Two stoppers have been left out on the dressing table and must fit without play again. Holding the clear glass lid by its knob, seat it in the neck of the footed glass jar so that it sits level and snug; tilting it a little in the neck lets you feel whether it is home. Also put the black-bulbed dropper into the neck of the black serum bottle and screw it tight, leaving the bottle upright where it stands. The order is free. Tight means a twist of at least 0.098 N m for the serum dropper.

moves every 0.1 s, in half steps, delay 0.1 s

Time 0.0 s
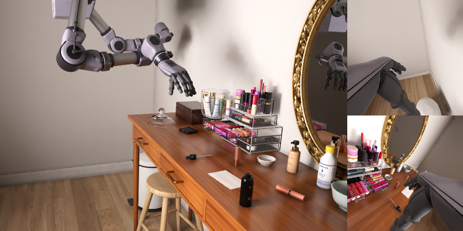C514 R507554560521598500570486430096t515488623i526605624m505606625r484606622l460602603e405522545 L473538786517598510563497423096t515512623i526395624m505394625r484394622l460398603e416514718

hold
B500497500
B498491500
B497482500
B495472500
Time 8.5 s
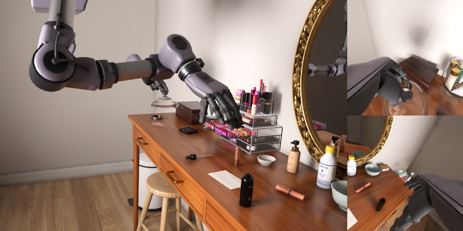C514 R530554452521598500569485430096t515488623i526605624m505606625r484606622l460602603e428522437 L490566652561579492486500401026t514474624i522434625m505432625r488458556l472460551e387533590

L559416493500502500500
L568426491
L574434491
L575440489
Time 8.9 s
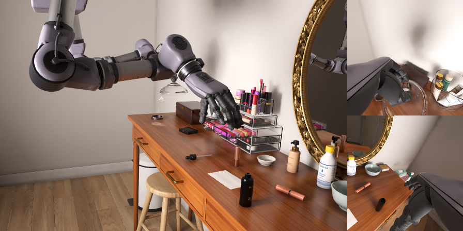C514 R530554452521598500569485429096t515488623i526605624m505606625r484606622l460602603e428522437 L502549651561579491485500401026t514474624i522434625m505432625r488457556l472460551e401533589

L566448491
L551458491
L538468495
L521482497500500498500
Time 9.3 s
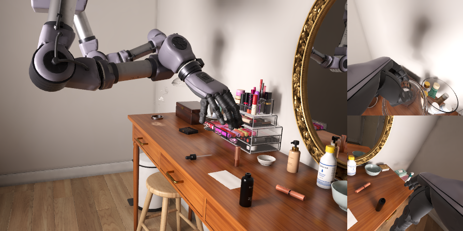C514 R530554452521598500569485429096t515488623i526605624m505606625r484606622l460602603e427522437 L516538648561579491485500401026t514474624i522434625m505432625r488457556l472460551e418529587

hold
hold
hold
hold
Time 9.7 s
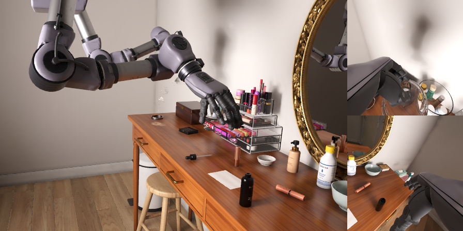C514 R530554452521598500569485430096t515488623i526605624m505606625r484606622l460602603e428522437 L519536648561579491485500401026t514474624i522434625m505432625r488457556l472460551e421528586

hold
hold
L523500497
L549502493
L574504491
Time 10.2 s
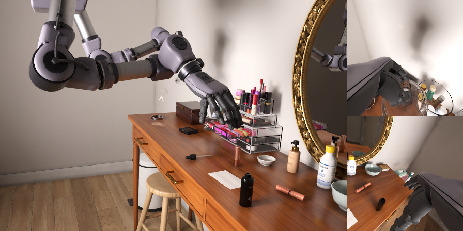C514 R530554452521598500569486430096t515488623i526605624m505606625r484606622l460602603e428522437 L520536648561579491485500401026t514474624i522434625m505432625r488457556l472460551e422528586

L585506489500500502500
L593506487
L592504484t505471490i499514496
L577508487502500500500
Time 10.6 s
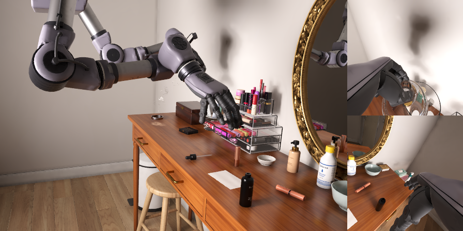C514 R530554452521598500569485429096t515488623i526605624m505606625r484606622l460602603e427522437 L538538645560579491485500401026t514474624i522434625m505432625r488457556l472460551e436521586

L560512491
L538516495500500500500
L519518496
L506518499
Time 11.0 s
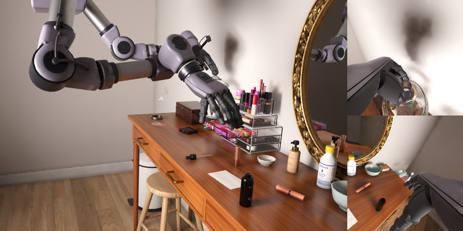C514 R530554452521598500569485429096t515488623i526605624m505606625r484606622l460602603e427522437 L551541643560580491485500401026t515474624i522434625m505433625r488457556l472460551e446514588

L500516500t504472490m500515494
L500508502
hold
hold
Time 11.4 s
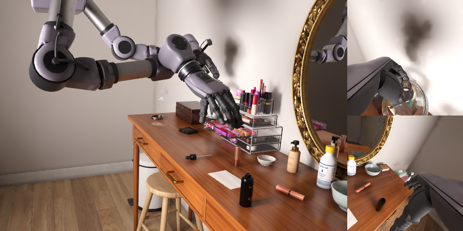C514 R530554452521598500569485430096t515488623i526605624m505606625r484606622l460602603e428522437 L552544643560580491485500401026t516474624i522434625m505433625r488457556l472460551e446514588

hold
hold
L500500500
L500504500
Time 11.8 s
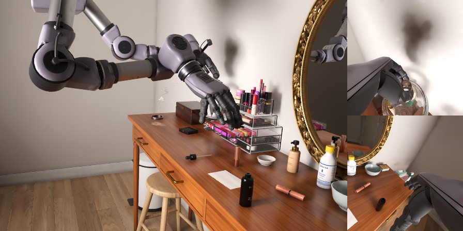C514 R530554452521598500569485430096t515488623i526605624m505606625r484606622l460602603e428522437 L552544643560580491485500401026t516474624i522434625m505433625r488457556l472460551e446514588

L500508500
L500510500t503473490m500514494
L498510500
hold
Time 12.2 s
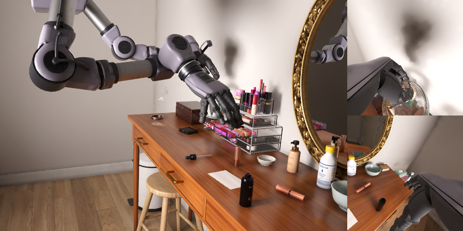C514 R530554452521598500569485430096t515488623i526605624m505606625r484606622l460602603e428522437 L552545643560579491485500401026t516473624i522433625m505432625r488457556l472460551e446514588

Lt502472490m500515494
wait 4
L496504501
L495504503
L495504505t501472490i499515495
L497502505
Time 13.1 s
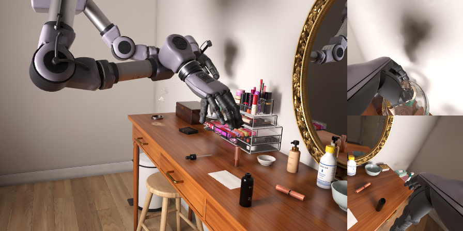C514 R530554452521598500569485429096t515488623i526605624m505606625r484606622l460602603e428522437 L552545644560579491485500401026t516473624i522433625m505432625r488457556l472460551e445515589

L497502505
hold
hold
L500500502
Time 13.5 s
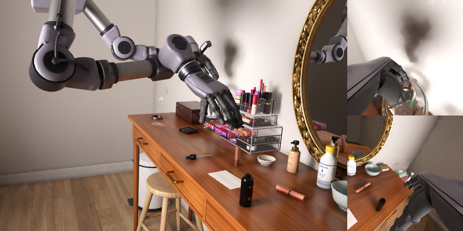C514 R530554452521598500569485430096t515488623i526605624m505606625r484606622l460602603e428522437 L552546644560579491485500401026t515474624i522434625m505432625r488457556l472460551e445515589

L500500498
L501500496
L501502494
hold
hold
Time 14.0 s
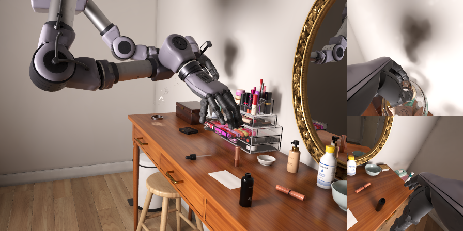C514 R530554452521598500569485430096t515488623i526605624m505606625r484606622l460602603e428522437 L552546644560579491485500401026t515474624i522434625m505432625r488457556l472460551e445515588

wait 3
Rr501492501l500499501
Rr503462496l504480506
Rr505438470l511449497
Rr504449450l512440470
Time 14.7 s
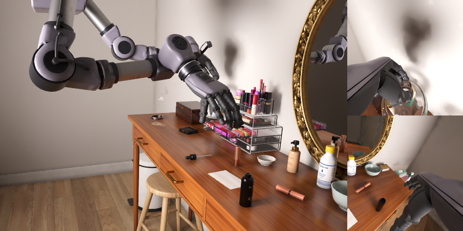C514 R530554452521598500569485429096t515488623i526605624m505606625r485591623l462596606e428522437 L552546643560580491485500401026t515474624i522434625m505432625r488457556l472460551e445515588

Rr501477457l507462452
Rr500496478l502488465
Rr500498492l500500486
Rr500500494l500500496
